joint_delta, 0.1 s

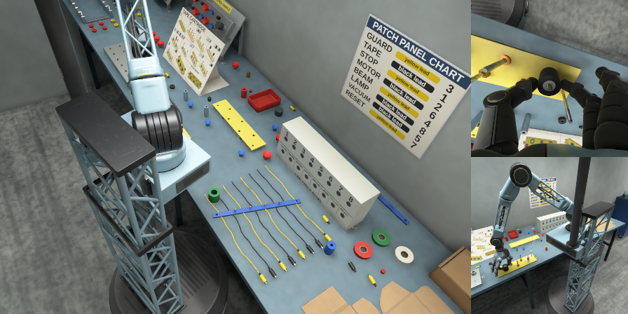R joints -63 47 -4 110 8 22 -39, 365 533 72, 0 1 -100, -4 100 1, 41, tips 0 -34 176, 30 94 176, 0 30 178, -30 94 176. Torso joints 673. Base. Camera -343 -671 1228, 49 43 -76, 71 -70 6

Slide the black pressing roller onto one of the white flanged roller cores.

R500503500499500500500498t500499500i500500500m500501500r500500500 B500500500
